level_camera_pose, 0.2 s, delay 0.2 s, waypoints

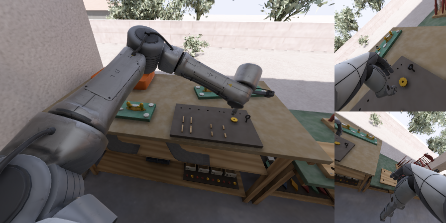R 612 227 82, 0 100 0, 49 0 87, 104, tips 9 -10 133, 25 112 135, 7 113 135, -11 113 131. L 325 395 508, 0 100 1, -43 1 -90, 39, tips 14 -23 134, 25 -79 135, 7 -78 135, -11 -44 72. Base. Head 29 39. Camera 481, 0 63 78, 100 0 0
R653557271500600500549500587104t500500500i500500500m500500500r500500500 L581599377500600501457501410039t500500500i500500500m500500500r500500500 B500500500 E500500

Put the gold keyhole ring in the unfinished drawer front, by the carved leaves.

L584602376500600501458501409039t500499500 E499500
